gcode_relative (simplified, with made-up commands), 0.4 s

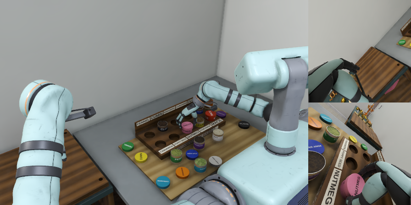R 548 -202 67, 0 0 -100, 46 89 0, 52, tips 12 8 104, 18 72 105, 3 72 105. L 373 418 384, 0 0 -100, -100 0 0, 81, tips 13 10 103, 18 -89 104, 3 -90 105. Base. Camera -175 517 810, 69 -50 -52, -60 -80 -2

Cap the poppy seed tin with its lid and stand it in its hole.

T1 G91 G1 X-15.2 Y2.9 Z19.9 A0.0 B0.1 C2.1 S64.9
T1 M100 (thumb) 0.5 -7.5 0.0
T1 M100 (index) -0.5 4.3 0.1
T1 M100 (middle) 0.5 3.9 0.0
